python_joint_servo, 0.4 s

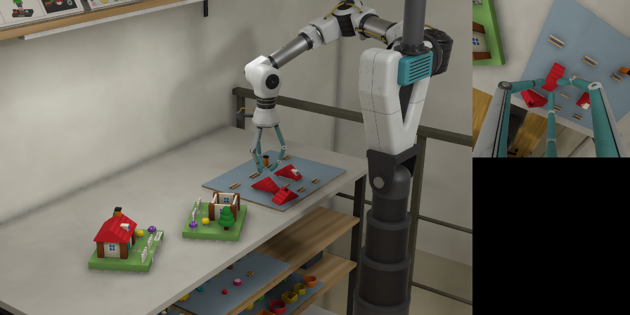R joints 98 25 -118 97 -86 64 -24, 469 -27 90, 0 1 -100, 5 -100 -1, 28, tips 0 -21 200, 17 10 199, -17 11 199. Torso joints 415. Base. Camera -922 1677 1001, 62 -69 -37, -75 -66 0
arm.servo_j([1.703, 0.438, -2.056, 1.688, -1.505, 1.124, -0.415])
arm.gripper.move(0.028)
arm.move_thumb(0.000, -0.021, 0.200)
arm.move_index(0.017, 0.010, 0.199)
arm.move_middle(-0.017, 0.011, 0.199)
torso.move(0.415)
base.move(0.000, 0.000, 0.000)

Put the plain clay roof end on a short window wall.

arm.servo_j([1.671, 0.457, -2.078, 1.683, -1.547, 1.097, -0.454])
